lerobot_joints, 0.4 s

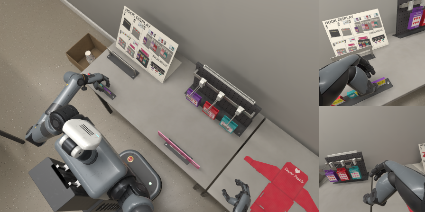R joints 26 129 -64 104 -154 -45 -53, 420 -452 301, 17 72 -67, 98 -16 7, 53, tips 16 12 124, 27 82 125, 6 82 125, -13 40 66. L joints -43 25 27 124 70 -58 -10, 305 432 74, 7 -40 -91, -99 -13 -2, 25, tips 16 -26 123, 25 -68 124, 6 -67 125, -13 -41 67. Torso joints 695. Base. Camera 176 -340 1584, 19 29 -94, 76 -65 -5
{"right_j1.pos": 25.6, "right_j2.pos": 129.1, "right_j3.pos": -63.7, "right_j4.pos": 103.7, "right_j5.pos": -154.3, "right_j6.pos": -45.2, "right_j7.pos": -52.6, "right_grip.pos": 56, "right_thumb_x.pos": 16.4, "right_thumb_y.pos": 11.9, "right_thumb_z.pos": 123.7, "right_index_x.pos": 26.7, "right_index_y.pos": 81.7, "right_index_z.pos": 124.5, "right_middle_x.pos": 5.6, "right_middle_y.pos": 81.8, "right_middle_z.pos": 124.7, "right_ring_x.pos": -13.1, "right_ring_y.pos": 40.0, "right_ring_z.pos": 66.5, "left_j1.pos": -43.2, "left_j2.pos": 25.4, "left_j3.pos": 27.3, "left_j4.pos": 124.4, "left_j5.pos": 70.2, "left_j6.pos": -58.4, "left_j7.pos": -9.8, "left_grip.pos": 26, "left_thumb_x.pos": 16.5, "left_thumb_y.pos": -26.0, "left_thumb_z.pos": 123.4, "left_index_x.pos": 25.4, "left_index_y.pos": -67.8, "left_index_z.pos": 124.5, "left_middle_x.pos": 5.6, "left_middle_y.pos": -67.3, "left_middle_z.pos": 124.9, "left_ring_x.pos": -13.1, "left_ring_y.pos": -40.6, "left_ring_z.pos": 67.0, "t1.pos": 695.4, "forward.pos": 0.0, "left.pos": 0.0, "turn_left.pos": 0.0}

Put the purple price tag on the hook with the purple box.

{"right_j1.pos": 25.6, "right_j2.pos": 129.2, "right_j3.pos": -63.7, "right_j4.pos": 103.7, "right_j5.pos": -154.2, "right_j6.pos": -45.2, "right_j7.pos": -52.7, "right_grip.pos": 56, "right_thumb_x.pos": 16.5, "right_thumb_y.pos": 11.7, "right_thumb_z.pos": 123.7, "right_index_x.pos": 26.4, "right_index_y.pos": 81.8, "right_index_z.pos": 124.5, "right_middle_x.pos": 5.6, "right_middle_y.pos": 81.9, "right_middle_z.pos": 124.7, "right_ring_x.pos": -13.2, "right_ring_y.pos": 39.9, "right_ring_z.pos": 66.6, "left_j1.pos": -42.3, "left_j2.pos": 23.8, "left_j3.pos": 23.7, "left_j4.pos": 122.3, "left_j5.pos": 67.6, "left_j6.pos": -55.9, "left_j7.pos": -11.3, "left_grip.pos": 15, "left_thumb_x.pos": 16.5, "left_thumb_y.pos": -31.0, "left_thumb_z.pos": 123.4, "left_index_x.pos": 25.4, "left_index_y.pos": -63.8, "left_index_z.pos": 124.5, "left_middle_x.pos": 5.6, "left_middle_y.pos": -61.3, "left_middle_z.pos": 124.9, "left_ring_x.pos": -13.2, "left_ring_y.pos": -40.6, "left_ring_z.pos": 67.1, "t1.pos": 695.4, "forward.pos": 0.1, "left.pos": 0.0, "turn_left.pos": 0.0}
